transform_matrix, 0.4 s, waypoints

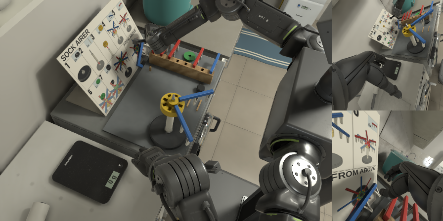R 682 -314 120, 36 -26 -89, 35 -85 39, 28, tips 12 19 105, 20 60 105, 6 60 105, -9 33 56, -18 33 50. L 337 305 344, -6 5 -100, -82 57 8, 81, tips 13 10 103, 18 -89 104, 3 -90 105, -11 -90 102, -24 -88 86. Base. Camera 264 512 939, 18 -52 -83, -91 -42 7
right matrix: 0.863 0.352 0.363 0.682 0.456 -0.851 -0.260 -0.314 0.218 0.390 -0.895 0.120; gripper: 0.028; thumb: 0.012 0.019 0.105; index: 0.020 0.060 0.105; middle: 0.006 0.060 0.105; ring: -0.009 0.033 0.056; little: -0.018 0.033 0.050
left matrix: -0.573 -0.817 -0.064 0.337 -0.820 0.570 0.054 0.305 -0.008 0.083 -0.997 0.344; gripper: 0.081; thumb: 0.013 0.010 0.103; index: 0.018 -0.089 0.104; middle: 0.003 -0.090 0.105; ring: -0.011 -0.090 0.102; little: -0.024 -0.088 0.086
base: 0.000 0.000 0.000

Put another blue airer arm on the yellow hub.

right matrix: 0.898 0.265 0.350 0.696 0.372 -0.883 -0.286 -0.336 0.234 0.387 -0.892 0.055; gripper: 0.029; ring: -0.009 0.034 0.055
left matrix: -0.573 -0.817 -0.064 0.337 -0.820 0.570 0.054 0.306 -0.007 0.084 -0.996 0.344
